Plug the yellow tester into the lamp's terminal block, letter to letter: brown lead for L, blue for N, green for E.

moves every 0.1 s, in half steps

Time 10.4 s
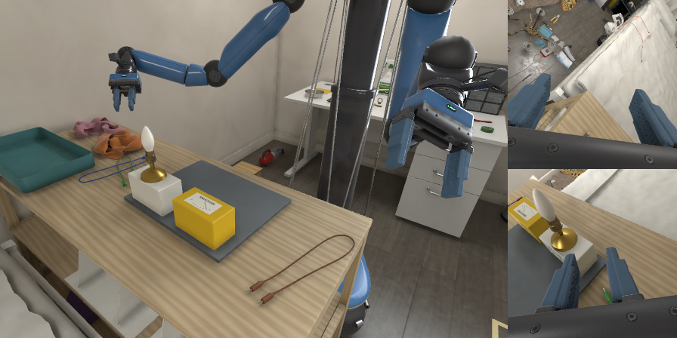C529 R395581486514555417401500484034e465561537 L562558342465562429410456506094e602577437

R500538502e500540500 L500538500e500540500
R500542500e500540500 L500540500e500540500
R500540500e500540500 L500540500e500540500
R500536500e500540500 L502538500e500540498
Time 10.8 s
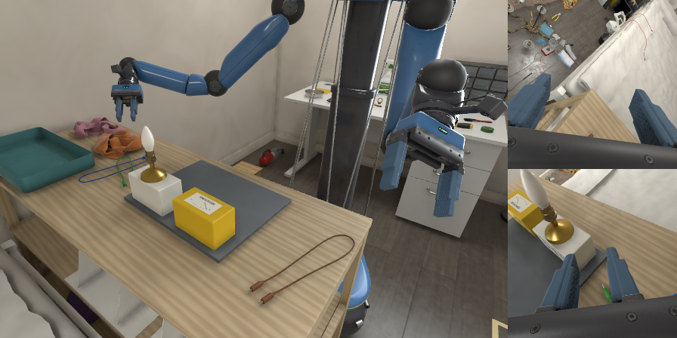C529 R395590486514555417401500484034e465570537 L562567342465562429410456506094e602586437

R500538500e500542500 L502540500e500540500
R502538500e500542500 L500538500e500540500
R502540500e500540500 L500540500e500540500
R500540500e500540500 L500538500e500540500
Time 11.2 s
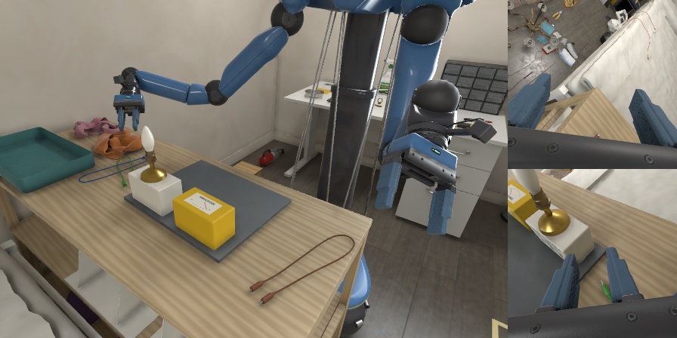C529 R395599486514555417401500483034e465579537 L562576342465562429410456506094e602595437

R500540500e500540500 L500540500e500540500
R500538500e500540500 L500538500e500540500
R500538500e500540500 L500540502e500540500
R500538500e500540500 L502540502e500540500
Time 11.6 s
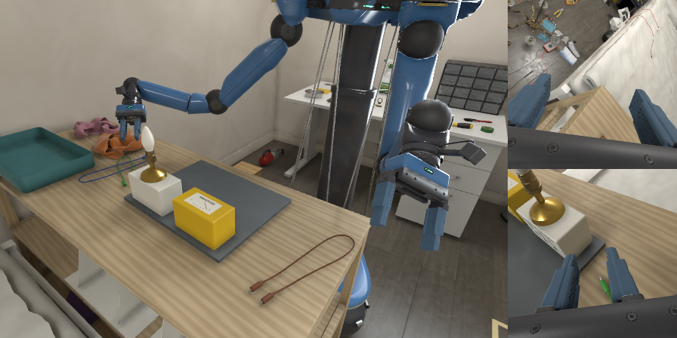C529 R395608486514555417401500484034e465588537 L562585342465562429410456506094e602604437

R500538500e500540500 L502538500e500540500
R500540500e500540500 L500540500e500540500
R500540500e500540500 L500538500e500540500
R502538502e500540500 L500538500e500540498
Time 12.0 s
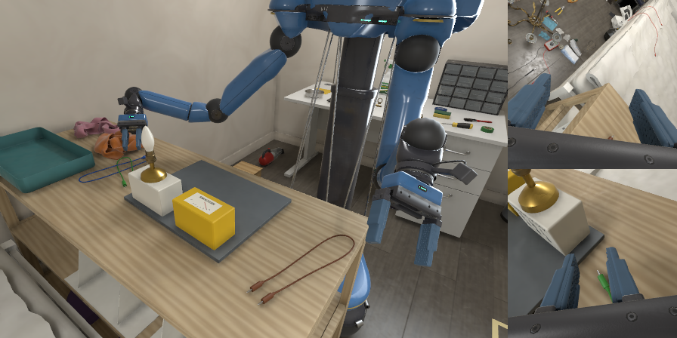C529 R395617486514555417401500483034e465597537 L562594342465562429410456506094e602613437

R502538502e500540500 L500538500e500540500
R500538500e500540500 L500538500e500540500
R500538500e500540500 L500538500e500540500
R500536500e500540500 L500536500e500540498
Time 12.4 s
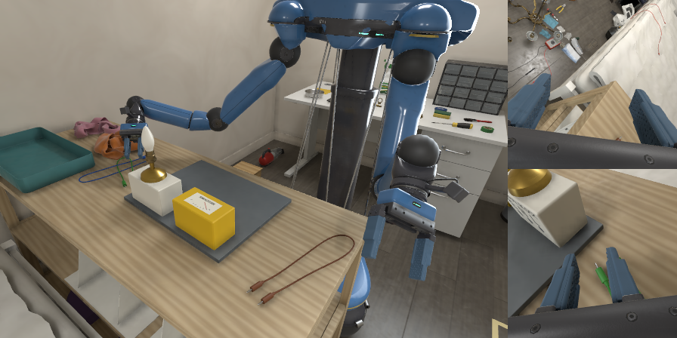C529 R395626486514555417401500484034e465606537 L562603342465562429410456506094e602622437

R500530500e498538500 L500530500e499538494
R500520500e498530500 L502520500e499528494
R500512500e500516500 L502512500e500516498
hold
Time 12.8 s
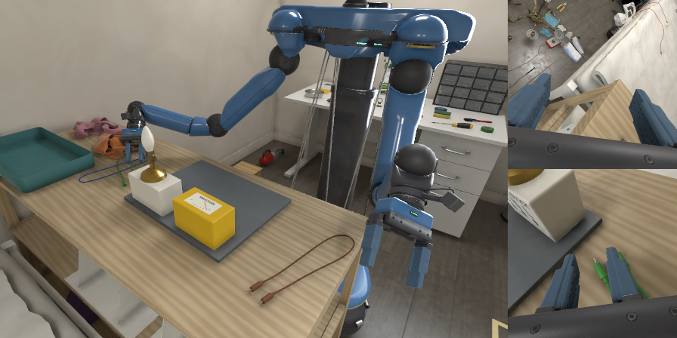C529 R395630486514555417401500484034e465613537 L562607342465562429410456506094e602628436

hold
L500502502
hold
hold
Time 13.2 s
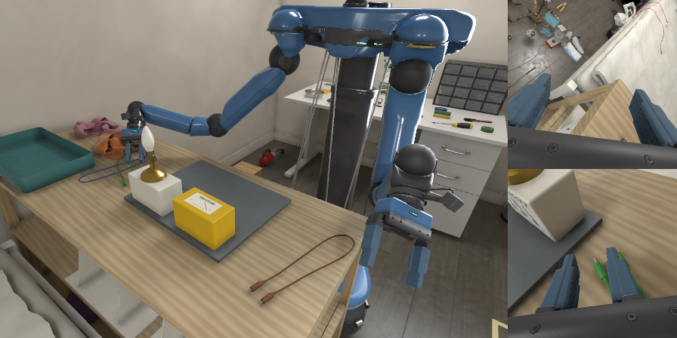C529 R395630486514555417401500484034e465612537 L562607342465562429410456506094e602628436

R500516496502494500497
R499532492504488500500
R497542490508482503500
R495546489510478503500
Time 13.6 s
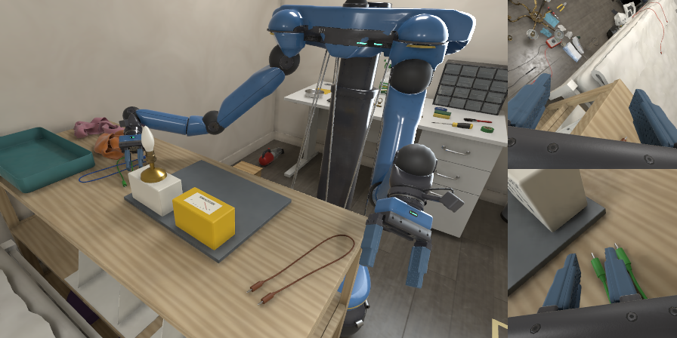C529 R394637485522558422404500473031e462609535 L562607342465562429410456506094e602628436

R497544488508482503500
R501542488504490500500
R505532490
R503520492
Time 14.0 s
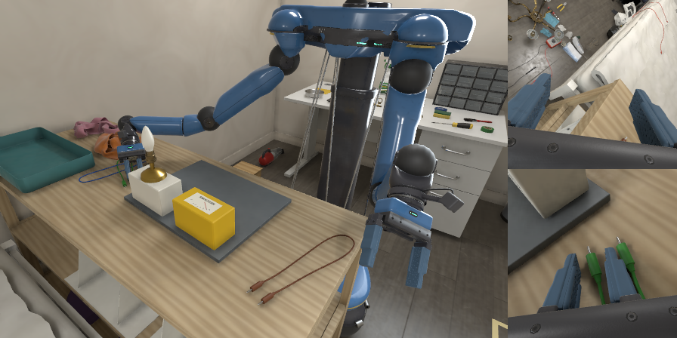C529 R394645482528560425406501466031e458604533 L562607342465562429410456506094e602628436

hold
R500502500
hold
R500500500500500500469
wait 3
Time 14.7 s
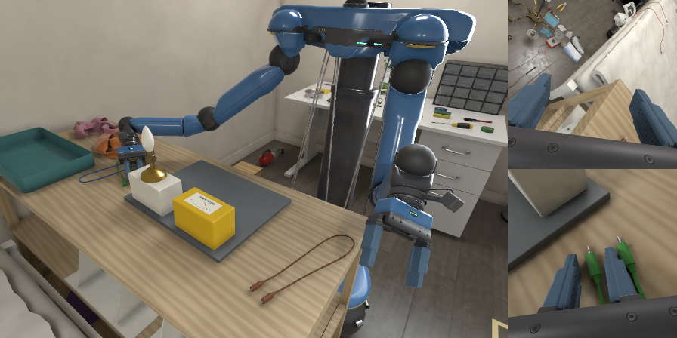C529 R394646482527560425406500466031e458604533 L562607342465562429410456506094e602628436

hold
hold
hold
hold
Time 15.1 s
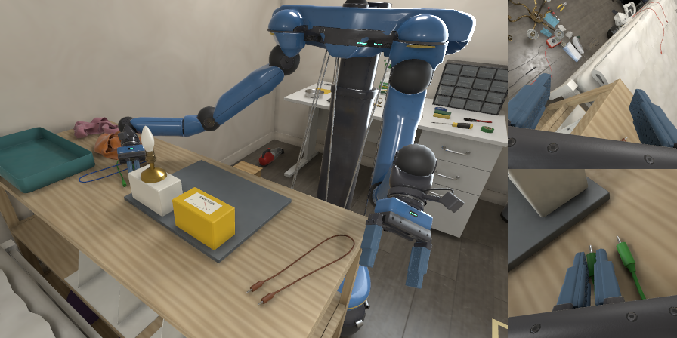C529 R394646482527560425406500466012e458604533 L562607342465562429410456506094e602628436

hold
hold
R499480506
R499460510502502502500
R507450511504510504500
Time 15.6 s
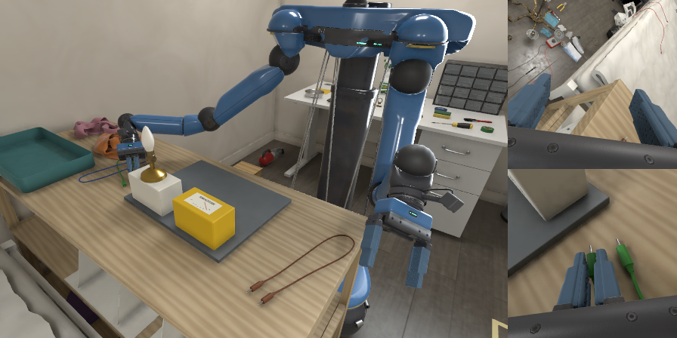C529 R394642483526561425406500467012e458605533 L562607342465562429410456506094e602628436

R521454508504518504500
R540470502503524506500
R557488495505526507500
R565494490505528507500
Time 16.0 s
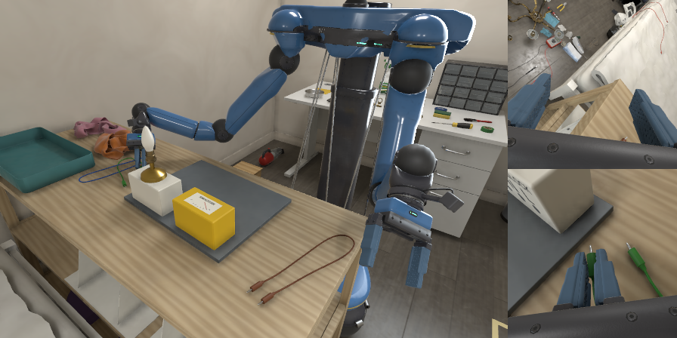C529 R402635484510565425401496484012e473619534 L562607342465562429410456506094e602628436

R570492486505532509500
R570492486505532509500
R564492484503530508500
R560492479503530508500
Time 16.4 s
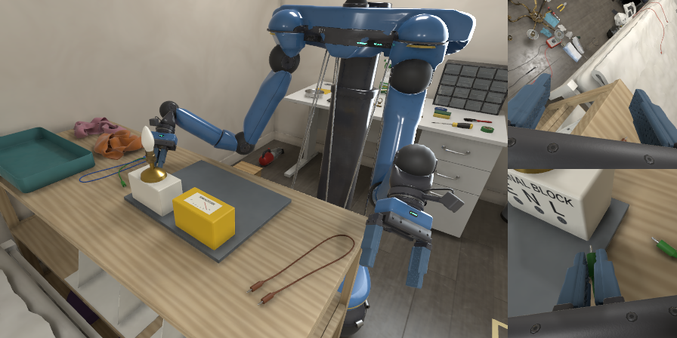C529 R417633481487568428401489508012e494631533 L562607342465562429410456506094e602628436

R559492475503530510500
R559490471501530512500
R559490467499532512500
R559490465499532512500
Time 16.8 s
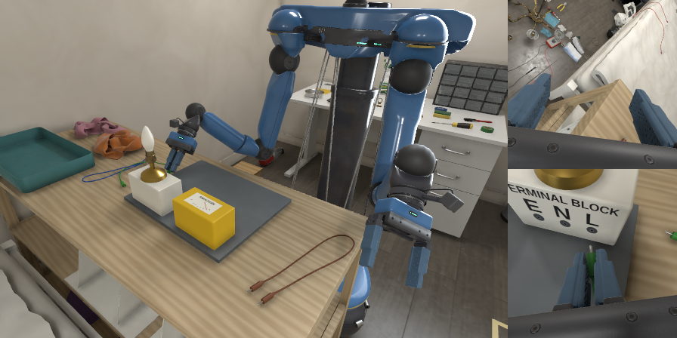C529 R430631474464567435407481532012e514637534 L562607342465562429410456506094e602628436

R561490466501532514500
R561492470501530514500
R559494473501530516500
R545504468501526516500
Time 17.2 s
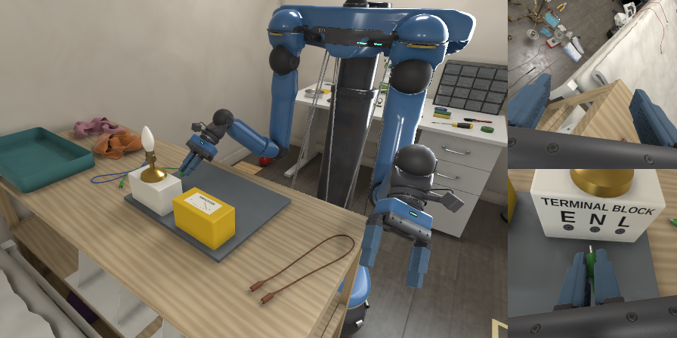C529 R444629467442562447420471553012e530638539 L562607342465562429410456506094e602628436

R526516460499520516500
R503528464499512510500
R489532471500504504500
R488522483
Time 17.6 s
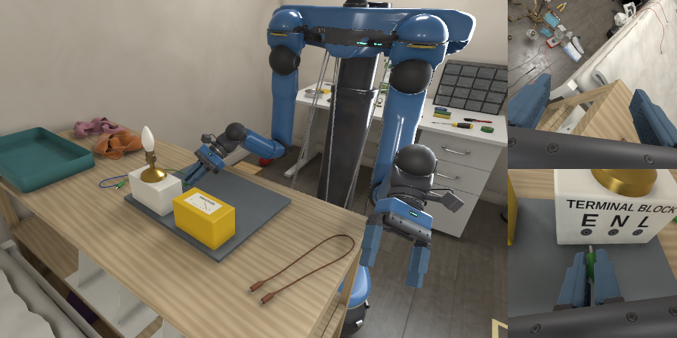C529 R446635460432556453429465561012e531638542 L562607342465562429410456506094e602628436

hold
hold
hold
hold
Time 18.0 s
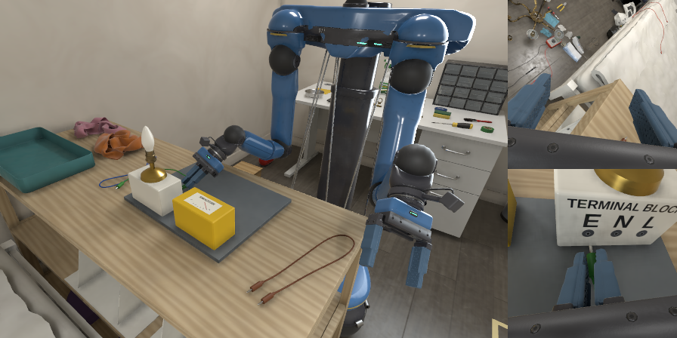C529 R445636459432556453428465561012e531638541 L562607342465562429410456506094e602628436

R496500498
R495498493
R495498491498500500500
R495498491
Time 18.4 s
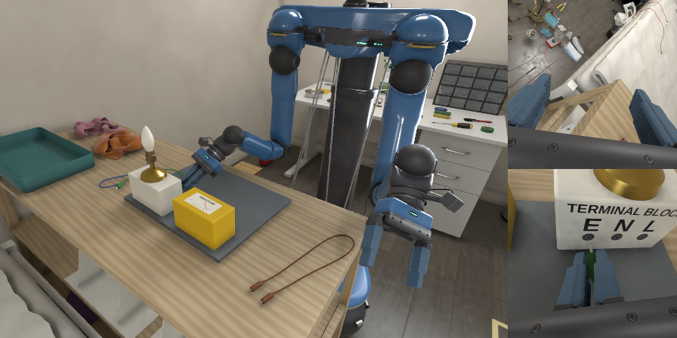C529 R444635458432556452428465561012e530638540 L562607342465562429410456506094e602628436

R495498491
R495498491
R493498491
R493498491
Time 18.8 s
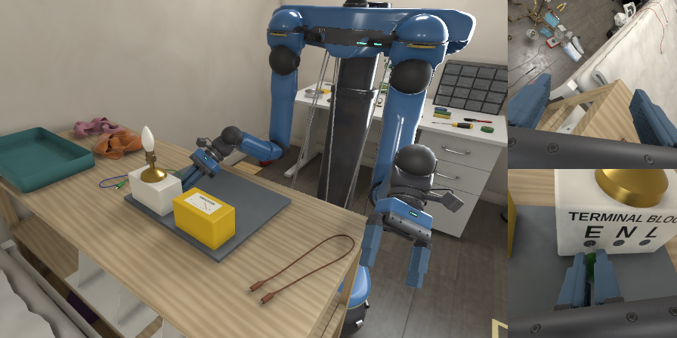C529 R443635456432556452428466561012e529638538 L562607342465562429410456506094e602628436

R493500493
R493500493
R491500491
R491500489
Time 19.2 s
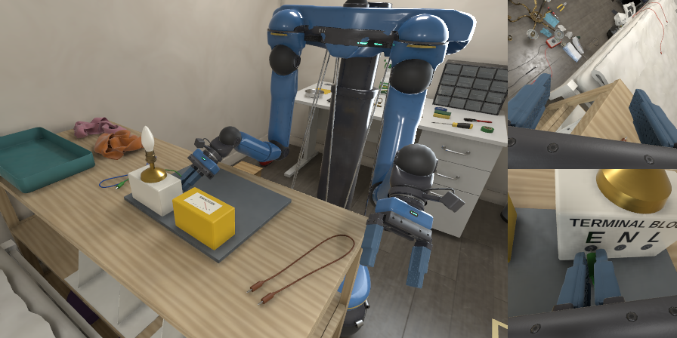C529 R442635454433556452428466561011e527638537 L562607342465562429410456506094e602628436

R489500489
R489500489
R487500487
R485500485
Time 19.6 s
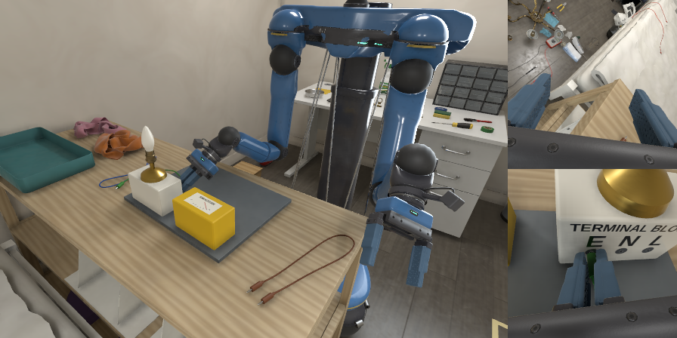C529 R441635453433557453428466561011e526638535 L562607342465561429410456506094e602628436

R485500487
R498502498500500500500
R498500498
hold
